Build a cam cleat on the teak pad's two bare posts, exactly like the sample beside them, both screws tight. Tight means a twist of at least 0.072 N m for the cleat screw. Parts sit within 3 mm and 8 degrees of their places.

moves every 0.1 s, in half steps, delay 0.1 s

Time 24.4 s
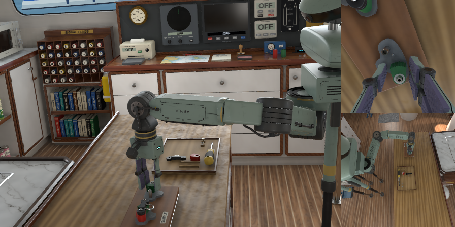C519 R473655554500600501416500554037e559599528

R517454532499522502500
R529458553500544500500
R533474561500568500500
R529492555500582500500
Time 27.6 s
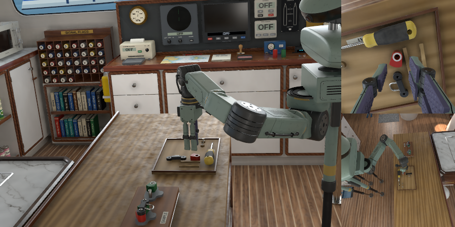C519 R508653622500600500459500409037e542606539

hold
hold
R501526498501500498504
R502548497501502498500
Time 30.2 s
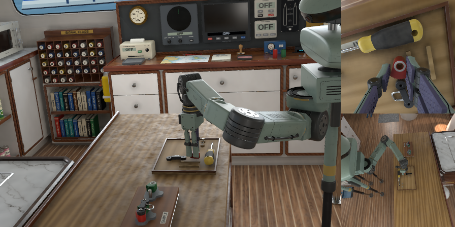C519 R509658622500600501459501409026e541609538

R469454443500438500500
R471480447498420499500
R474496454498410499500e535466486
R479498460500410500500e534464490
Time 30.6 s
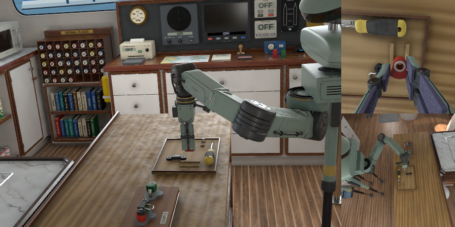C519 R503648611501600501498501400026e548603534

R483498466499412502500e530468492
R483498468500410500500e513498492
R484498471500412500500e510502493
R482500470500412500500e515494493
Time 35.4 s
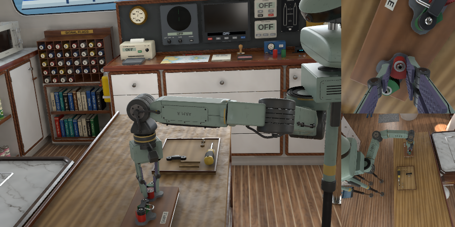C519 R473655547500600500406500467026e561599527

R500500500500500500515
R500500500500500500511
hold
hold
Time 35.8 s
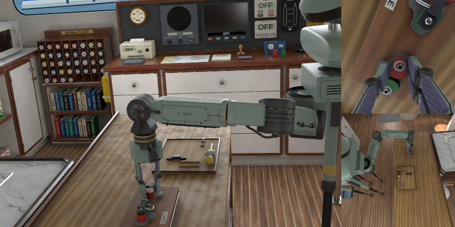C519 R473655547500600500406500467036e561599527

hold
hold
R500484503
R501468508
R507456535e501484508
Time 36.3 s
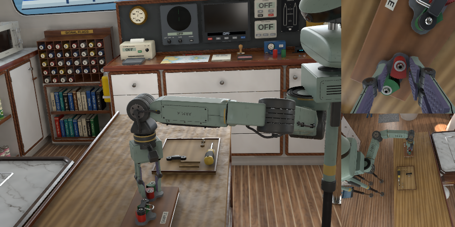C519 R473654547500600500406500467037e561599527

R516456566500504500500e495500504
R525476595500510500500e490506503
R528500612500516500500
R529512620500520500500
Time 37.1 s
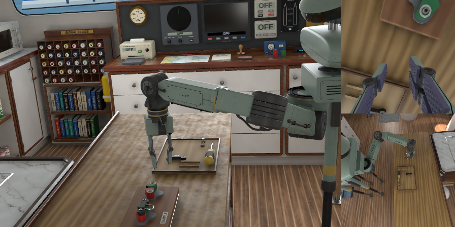C519 R482649585500600499401500486037e555596533

R531514621501524498500e444520536
R529516620502520501500e438534539
R529518617502516501500e442524547
R525522595501510498500e456508544
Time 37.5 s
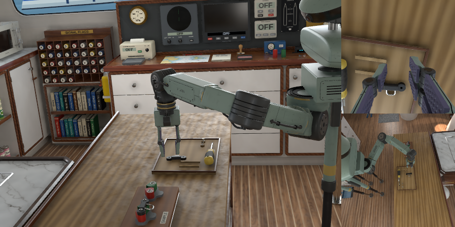C519 R488652611500600499400500502037e544598540

R517524562501504498500e469506532
R508518533
hold
hold
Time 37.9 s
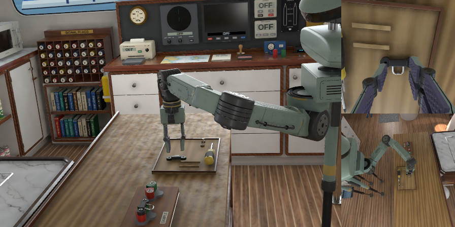C519 R492656626500600499400500507037e536600548

hold
R500500500
R500500500500500500540
R500500500500500500540
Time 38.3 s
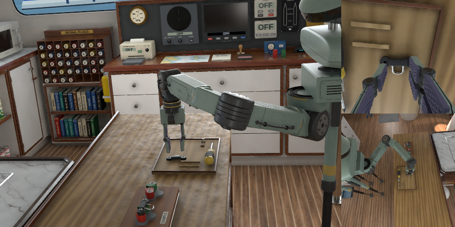C519 R492656626500600500400500507037e536600548

R500500500500500500540
R500500500500500500540
R500500500500500500538
hold
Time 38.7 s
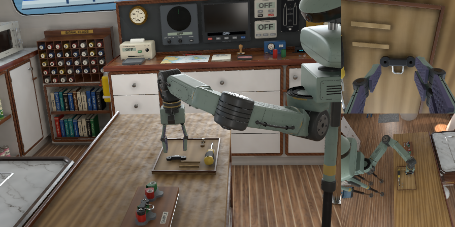C519 R492656626500600500400500507061e536600548

hold
hold
hold
hold
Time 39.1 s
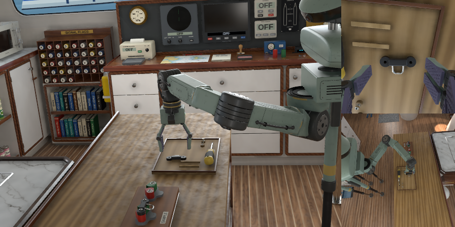C519 R492656626500600500400500507086e536600548

R500504500
R501524498
R501544498500502500500
R500544500
R500530500
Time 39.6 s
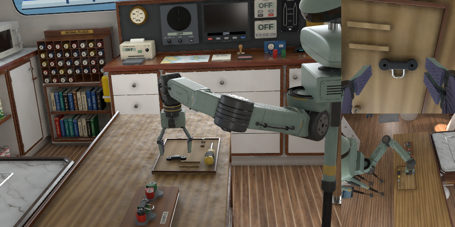C519 R492661626500600500400500507086e536602547

R500516500
hold
hold
hold
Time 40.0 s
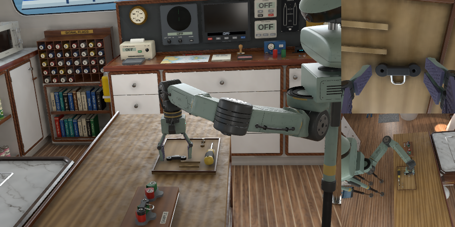C519 R492665626500600500400500508086e535604547

R500500500500500500460
R500500500500500500460
R500500500500500500460
R500500500500500500460
R500500500500500500460
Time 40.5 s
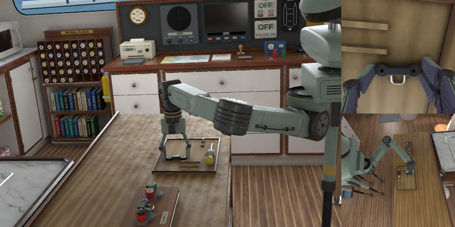C519 R492665626500600500400500508071e535604547

R500500500500500500490
R500500500500500500490
R500500500500500500490
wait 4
R500478500
R499454494
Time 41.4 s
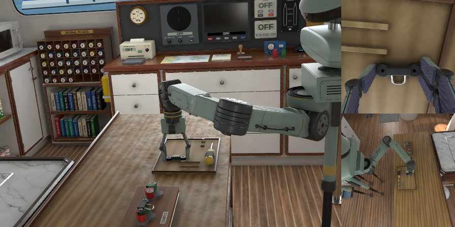C519 R492665626500600500400500508071e535604547

R493434468500508500500
R487430439500520500500
R482448413500544500500
R478476398500568500500e536532447
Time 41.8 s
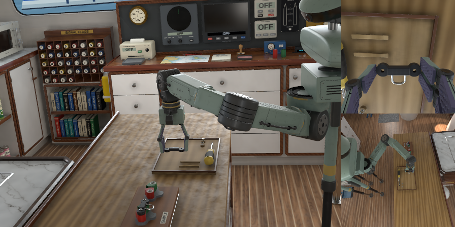C519 R491653619500600500401500514071e540600544

R477492392500582500500e533546447
R477496395498588499500e536534454
R479494399497590500500e540506465
R478492400499588502500e537504470
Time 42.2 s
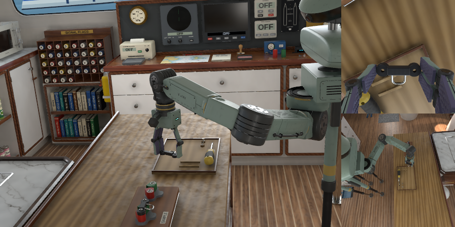C519 R487649598500600501423499564071e548607533

R478494400500588500500e539494474
R478496398500588500500e536496477
R477496392499584502500e534504477
R478500390499574502500e530496482
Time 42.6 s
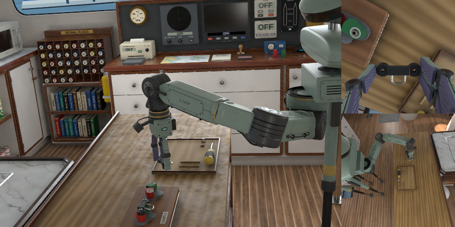C519 R482648577500600501476499597071e556606527

R481504407497548500500e523490489
R484506429497524500500e516498492
R491506464499508502500
hold
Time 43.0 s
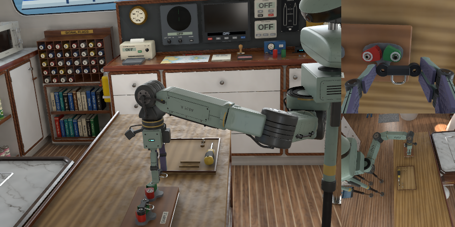C519 R479649557500600500513500599071e561606525

hold
hold
hold
hold
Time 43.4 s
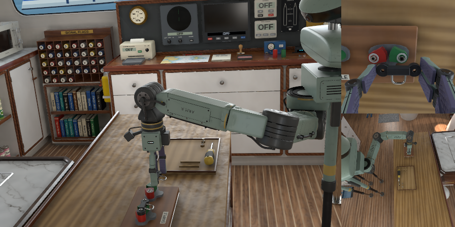C519 R478649555499600500514500599071e561607524

R488500486501500498500
R474502474
R478508476
R487514488498500499500
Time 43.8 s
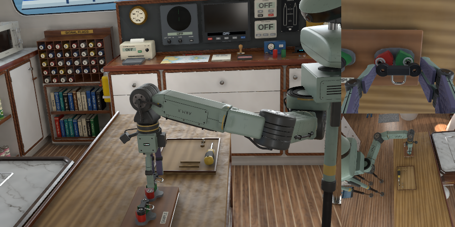C519 R475649552500600501514499599071e559607525

R496516495
R498516499
hold
hold
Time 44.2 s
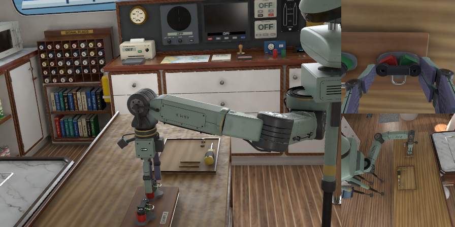C519 R474653551501600500514500599071e558609525

hold
R500500500500502500514
R500500500500502500511
R500500500500500500500
hold
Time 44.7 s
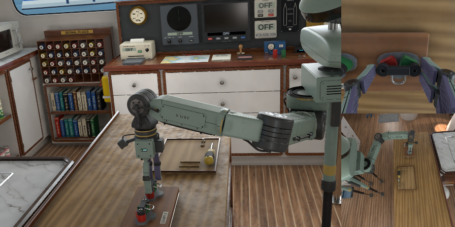C519 R474653551501600500515500599076e558609525

hold
hold
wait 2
R500484503
R505468511
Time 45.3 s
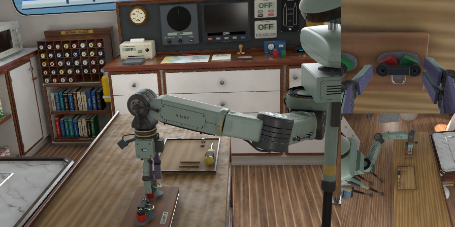C519 R474652551501600500514500599082e558609525

R517456537500498500500
R532460565500496500500
R542478592500490500500
R551498611500486500500
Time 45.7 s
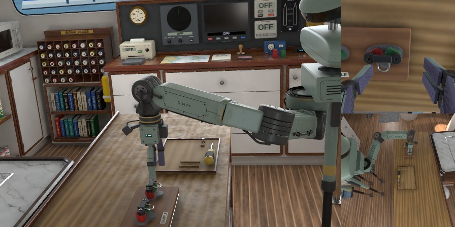C519 R478644561500600500512500599082e559604526

R553510617500480500500
R555512619500476500500
R555512616501474498500
R555510616503474500500
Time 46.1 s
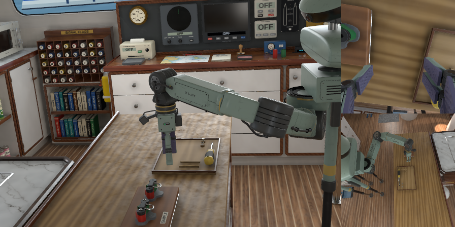C519 R489646585500600499497501600082e558600528

R553510617503472500500e466488530
R555512621501472498500e451504534
R554512620500474500500e447500543
R553512617502474501500e439510550
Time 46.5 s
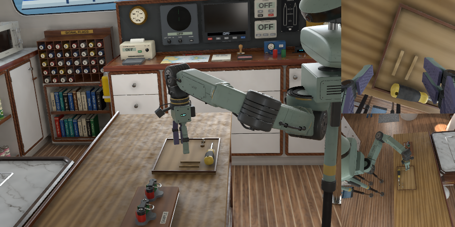C519 R500648610500600499477501597082e551597535

R555510619503474500500e436508558
R555512619503476500500e428518569
R553512617500480500500e434506578
R551514611500484500500e445496583
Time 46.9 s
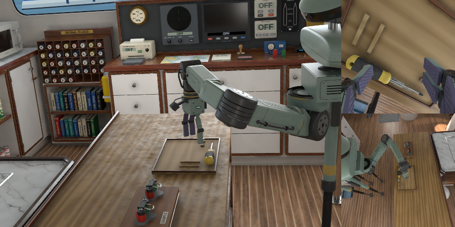C519 R511651635500600500460500592082e538598547

R542518589e449516571
R529524563503496500500e458532551
R514518532e477524525
R505508511
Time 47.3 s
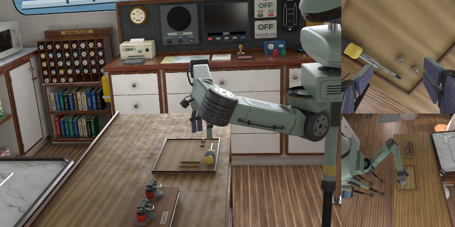C519 R519655652500600500455500589082e527601562

hold
hold
R498500499500500500460
R500500500500500500460
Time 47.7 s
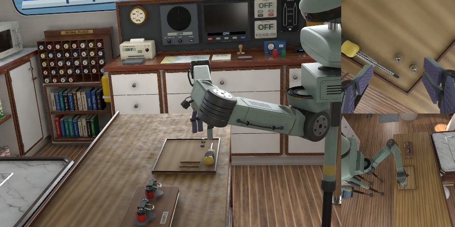C519 R519655652500600500455500589082e526602563

R500500500500500500460
R500500500500500500460
R500500500500500500460
R500500500500500500462
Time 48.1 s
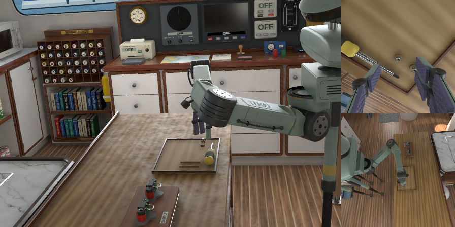C519 R519655652500600500455500589053e526602563

hold
hold
hold
hold
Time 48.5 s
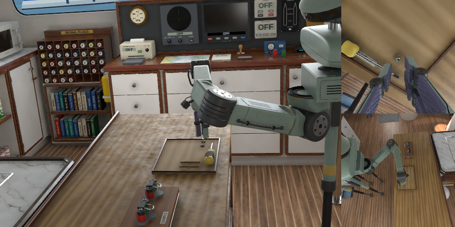C519 R519655653500600500455500589020e526602563

R500502500
R498516499
R497532498
R498532499
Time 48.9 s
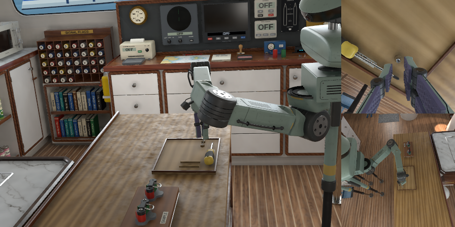C519 R519657652500600500455500589019e526602563

R500524500
R500512500
hold
hold
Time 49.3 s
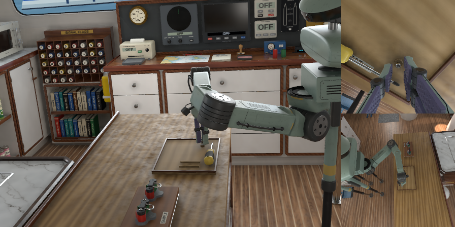C519 R519662652500600500455500589019e525604562

hold
R500498500500500500488
hold
R500500500
hold
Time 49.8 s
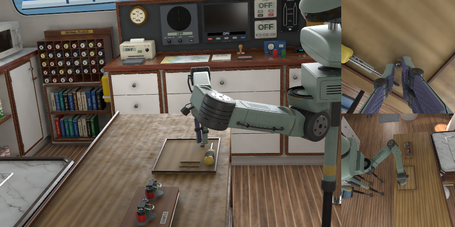C519 R519661652500600500455500589009e525604562

R500500500500500500497
hold
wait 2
R500490500
R500476500
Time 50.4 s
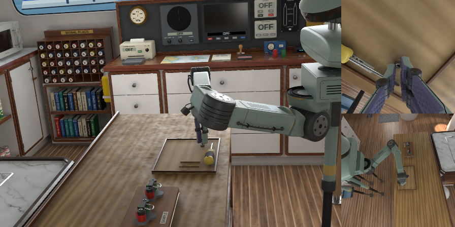C519 R519661652500600500455500589008e525604562

R497454493
R491438479
R474444444
R460462409e539510429
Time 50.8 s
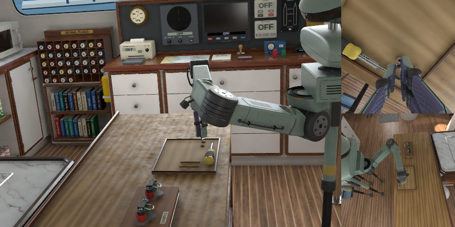C519 R518653650500600500455500589008e527601561

R452482386500500497500e545528414
R450492385e549530419
R447494383
R448494384e565496434
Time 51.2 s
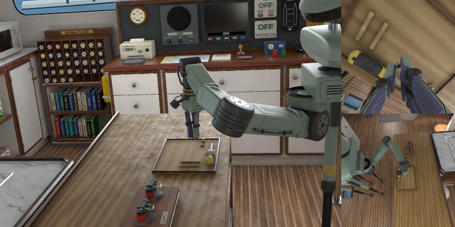C519 R509647629500600501455500589008e537605545

R449496379e567488442
R449494379e556502449
R450496385e549504459
R448496384e552484469
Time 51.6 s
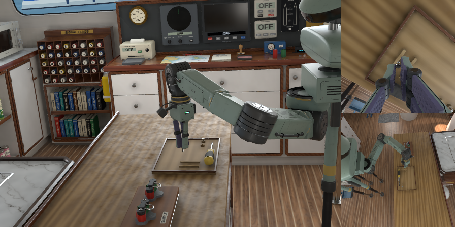C519 R499646604501600501455500589008e549605532

R448494381
R448492384
R447496385
R447496383
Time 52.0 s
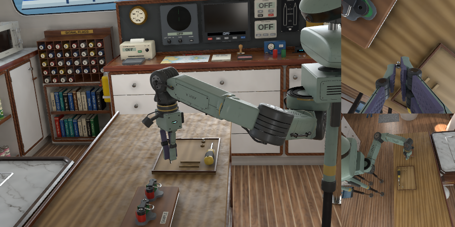C519 R488645579501600501455500589008e558605527

R448498384
R450500388
R460500412
R471500437e500480507
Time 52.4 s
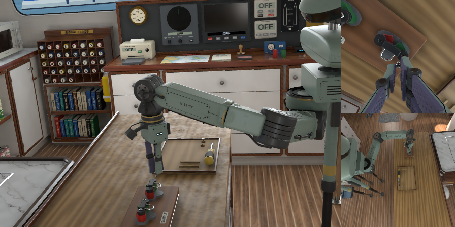C519 R478644554501600501455500589008e560607525

R483500466e503476507
Re502484504
hold
hold
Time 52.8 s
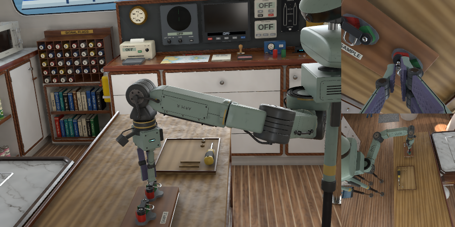C519 R474644545501600500455500589008e559604526

R502506501
R502512501
R502514501
R499510502
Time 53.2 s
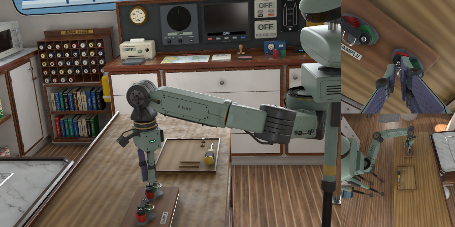C519 R474645546500600500455500589008e560604526

R500510500
R500510500
R500512500
R500512500
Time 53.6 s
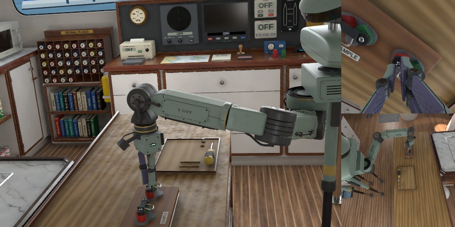C519 R474648546500600500455500589008e560605525

hold
R500508500
R500508500500500500500
hold
